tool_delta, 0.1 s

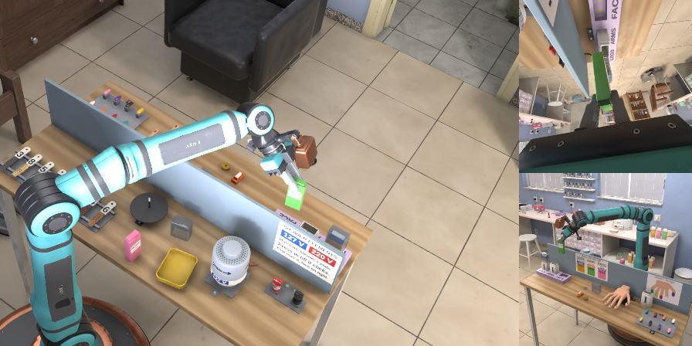R 266 1296 1113, 61 75 -27, 41 0 91, 22. Base. Camera 1583, 10 75 66, 99 -13 0

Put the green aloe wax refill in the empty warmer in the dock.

R493514568509502510495 B500500500
